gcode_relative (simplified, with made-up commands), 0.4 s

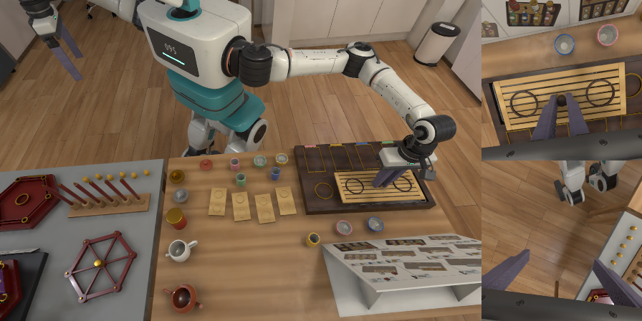R 325 -326 301, 0 0 -100, 51 86 0, 128. L -22 696 98, 1 -1 -100, 66 -75 1, 19. Base. Camera 525 590 783, -41 -37 -83, -63 78 -3

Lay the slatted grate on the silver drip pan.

T2 G91 G1 X-26.6 Y20.1 Z-24.5 A0.1 B0.1 C-0.4 S0.4
